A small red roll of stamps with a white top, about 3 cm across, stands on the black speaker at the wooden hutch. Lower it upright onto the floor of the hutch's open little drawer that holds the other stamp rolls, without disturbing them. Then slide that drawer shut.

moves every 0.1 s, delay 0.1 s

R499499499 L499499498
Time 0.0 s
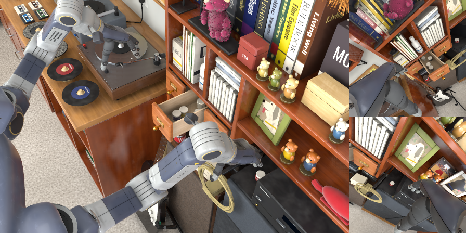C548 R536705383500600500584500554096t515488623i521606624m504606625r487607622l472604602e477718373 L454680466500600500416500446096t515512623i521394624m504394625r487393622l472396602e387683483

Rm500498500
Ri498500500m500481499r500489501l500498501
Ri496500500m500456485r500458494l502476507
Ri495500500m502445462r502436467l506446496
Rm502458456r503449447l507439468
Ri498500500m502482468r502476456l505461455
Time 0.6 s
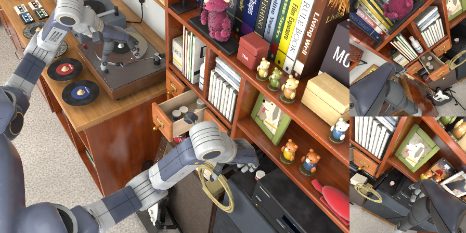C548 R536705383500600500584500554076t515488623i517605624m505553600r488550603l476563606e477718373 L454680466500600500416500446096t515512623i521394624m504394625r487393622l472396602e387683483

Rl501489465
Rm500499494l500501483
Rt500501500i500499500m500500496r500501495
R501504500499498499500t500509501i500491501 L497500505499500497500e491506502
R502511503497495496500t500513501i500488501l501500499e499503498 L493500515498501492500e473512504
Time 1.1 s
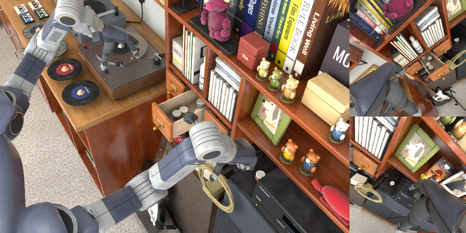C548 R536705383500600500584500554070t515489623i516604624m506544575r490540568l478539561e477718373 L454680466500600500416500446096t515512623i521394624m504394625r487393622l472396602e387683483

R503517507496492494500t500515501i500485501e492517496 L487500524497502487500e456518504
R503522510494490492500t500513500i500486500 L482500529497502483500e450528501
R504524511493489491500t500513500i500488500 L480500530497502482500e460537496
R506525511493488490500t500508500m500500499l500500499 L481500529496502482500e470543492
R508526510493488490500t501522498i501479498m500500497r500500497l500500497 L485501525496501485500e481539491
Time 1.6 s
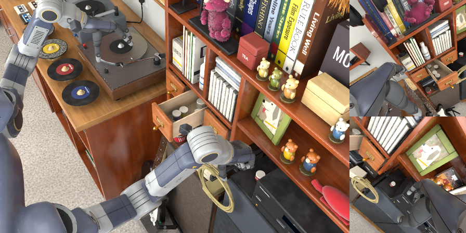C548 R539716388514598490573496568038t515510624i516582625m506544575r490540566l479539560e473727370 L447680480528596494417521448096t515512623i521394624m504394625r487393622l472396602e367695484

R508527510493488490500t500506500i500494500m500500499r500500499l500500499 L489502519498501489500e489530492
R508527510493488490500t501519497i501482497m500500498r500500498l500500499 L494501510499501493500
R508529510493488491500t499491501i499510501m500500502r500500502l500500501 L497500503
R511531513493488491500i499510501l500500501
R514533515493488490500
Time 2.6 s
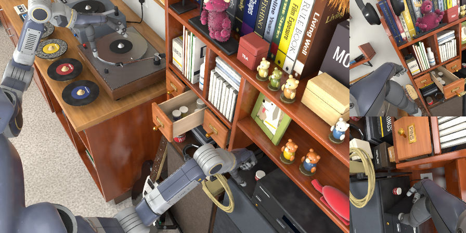C548 R556751407552583480536500593033t515513625i515580626m506544574r490540566l478539559e464745358 L443680488541590490420531448096t515512623i521394624m504394625r487393622l472396602e360709480

R520525522500497497500
R517520519
R513514514
R508507508
hold
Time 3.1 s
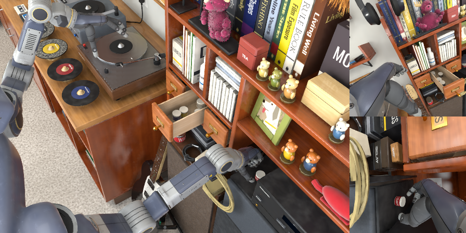C548 R565763418555581481533500595034t515513625i515580626m506544574r490540566l478539559e468740360 L443680488541590490420531448096t515512623i521394624m504394625r487393622l472396602e360709480

R500499499500500499500
hold
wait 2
R500499498 L500499498
R500498497 L500499496
hold
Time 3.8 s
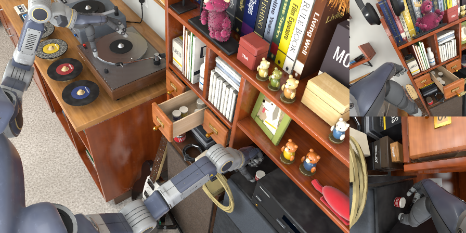C548 R565763418556581481533500595034t515513625i515580626m506544574r490540566l478539559e469740361 L443680488541590490420531448096t515512623i521394624m504394625r487393622l472396602e360709480

hold
hold
R503504498
R506509498
R507511498
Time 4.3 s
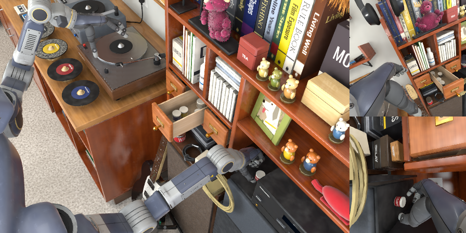C548 R566764418556581481533500595034t515513625i515580626m506544574r490540566l478539559e469740360 L443680487541590490420531449096t515512623i521394624m504394625r487393622l472396602e360709480

R508511499
R507511499
R505510499
R503505499
hold
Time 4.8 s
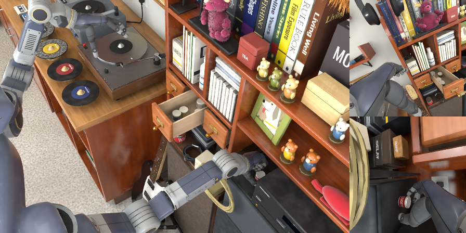C548 R570771418556581481533500595034t515513625i515580626m506544574r490540566l478539559e471738360 L444680487541590490420531449096t515512623i521394624m504394625r487393622l472396602e360709480

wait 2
R499500499t500507500i500495500
R500500499
Ri500495500
Rt500505500i500494500
R499500498t500504500
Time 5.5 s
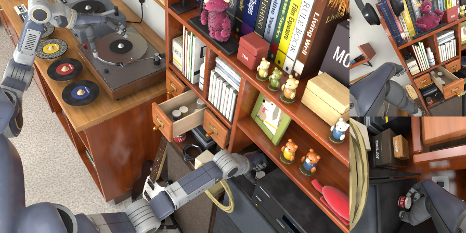C548 R570771418556581481533500595025t515519625i515576626m506544574r490540566l478539559e472738360 L443680487541590490420531448096t515512623i521394624m504394625r487393622l472396602e360709480

Rt500505500i500494500 L499498498
Rt500505500i500494500
Rt500505500i500494500
Rt500502500i500496500
Rt500505499i500495499m500500499r500500499
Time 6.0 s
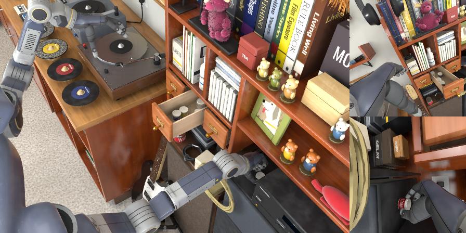C548 R570771418556581481533500595016t515525625i515569626m506544574r490540566l478539559e472738360 L443680487541590490420531449096t515512623i521394624m504394625r487393622l472396602e360708480

Rt501509497i501491497m500500497r500500497l501500498
Rt501512496i501488496
Rt501512497m500500497r500500497l501500497
Rt501512497i502488497m500500497r500500497
R499498498m500500497l501500498
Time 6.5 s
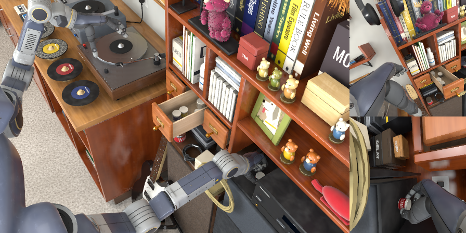C548 R570771418556581481533500595014t515526624i515567625m506544571r490540563l479540557e472738360 L443680487541590490420531449096t515512623i521394624m504394625r487393622l472396602e360708480

R493492495m500500497r500500497l500500498
R486485491
R477479486i501488497m500500497r500501497l500500498e484512498
R470476483500500501500e480515497
R464474482500501501500m500500497r500501498l500501498
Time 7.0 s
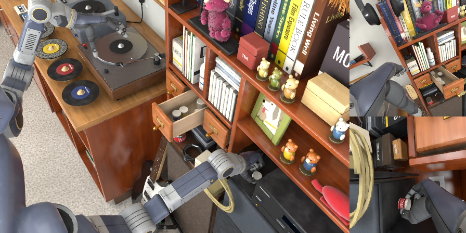C548 R565765415556581481532500595014t515526624i516567625m506544567r490540559l479540554e467742359 L443680487541590490420531449096t515512623i521394624m504394625r487393622l472396602e360708480

R461472485500502501500
R460469496500504500500m500501498r500501498l500501498
R460468507499506500500
R461468516499508501500 L500500499
R463469520500509501500m500500499r499502499l500501499
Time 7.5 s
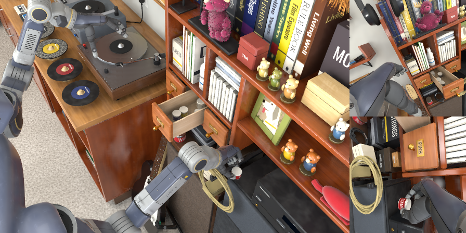C548 R544750411555581479537499593015t515526624i515567625m506545564r490541557l478541551e457748358 L443680487541590490420531449096t515512623i521394624m504394625r487393622l472396602e360708480

R466469523500510500500
R467470525500510500500
R467471528500510501500
R466472530500510501500
R468473533500511500500
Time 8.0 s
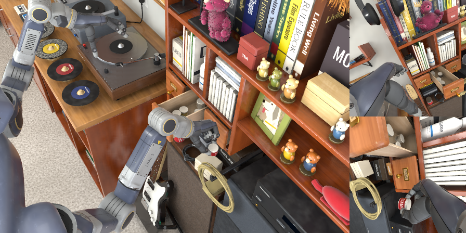C548 R525733424549581469553500585015t515526624i515567625m506545563r490543556l478542551e453741370 L443680487541590490420531449096t515512623i521394624m504394625r487393622l472396602e360708480

R470476536500512500500
R473481539500513500500
R477486540500513500500
R483492538501512500500
R487497535501511500500
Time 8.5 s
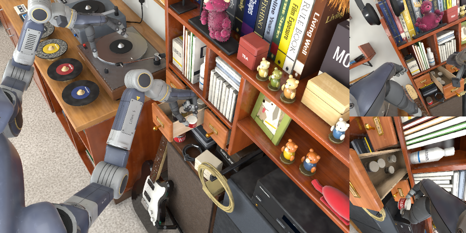C548 R509722445541581458572500570015t515526624i515567625m506545563r490543556l478542551e449722386 L443680487541590490420531448096t515512623i521394624m504394625r487393622l472396602e360708480

R490499528501508500500
R493500521501506500500
R496501512501504500500
R498500503
hold
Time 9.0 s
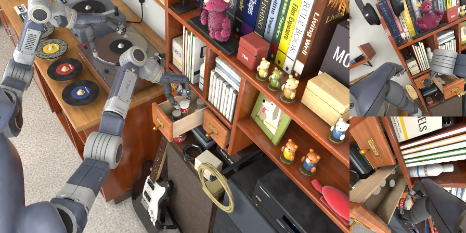C548 R503721459534581453581499558015t515526624i515567625m506545563r490543556l478542551e447700394 L443680487541590490420531448096t515512623i521394624m504394625r487393622l472396602e360708480

hold
hold
hold
R499500497
hold
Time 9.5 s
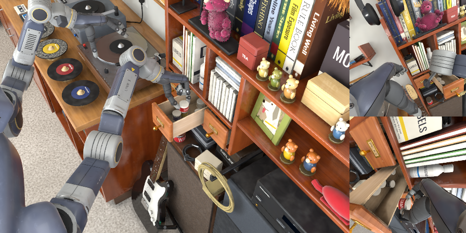C548 R503722459534582454581499558015t515526624i515567625m506545563r490543556l478542551e447700394 L443680487541590490420531449096t515512623i521394624m504394625r487393622l472396602e360708480

hold
hold
R501507501501499499500
R502516504
R502523503501500499500
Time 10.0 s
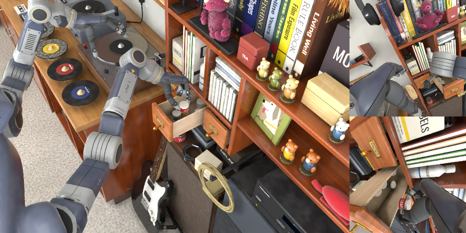C548 R504724460535582454581498559015t515526624i515567625m506545563r490543556l478542551e447701394 L443680487541590490420531449096t515512623i521394624m504394625r487393622l472396602e360708480

R502525501
R501527499501499500500
R500526498
R499524498
R499521498
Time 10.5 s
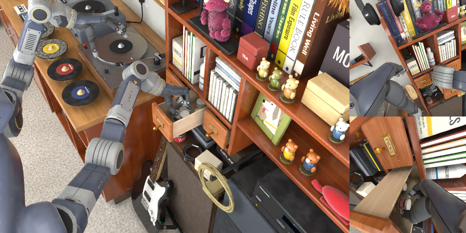C548 R505738462536582455580497559015t515526624i515567625m506545563r490543556l478542551e447706392 L443680487541590490420531448096t515512623i521394624m504394625r487393622l472396602e360708480

R500515498
R500510498
R499508498t500512498
R499507497
hold
